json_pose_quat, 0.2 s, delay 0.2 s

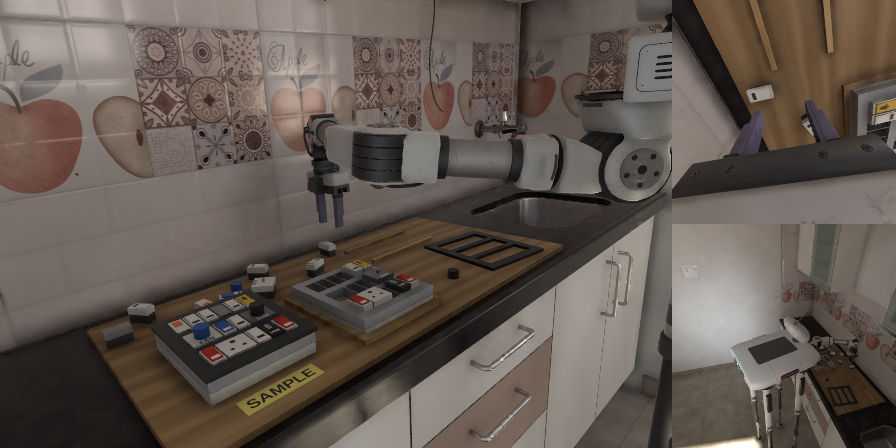R 829 -60 937, -2 0 -100, -95 32 2, 57. Base. Camera 223 790 1219, 55 -79 -27, -83 -55 -7
{"arm": {"position": [0.829, -0.060, 0.937], "rotation": [0.006, 0.583, -0.812, -0.006], "gripper": 0.057}, "base": [0.000, 0.000, 0.000]}

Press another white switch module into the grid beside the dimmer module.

{"arm": {"position": [0.865, -0.083, 0.899], "rotation": [0.001, 0.580, -0.815, -0.005]}}
